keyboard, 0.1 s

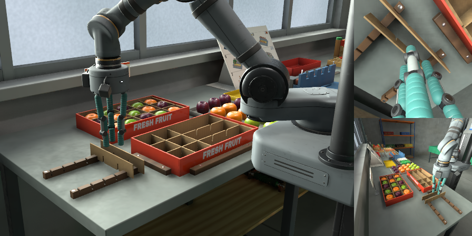R -168 413 1016, 2 100 -1, 72 -1 70, 28. Base. Camera 497, 0 33 95, 100 -1 0

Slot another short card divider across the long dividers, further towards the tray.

> a1 f1 s1
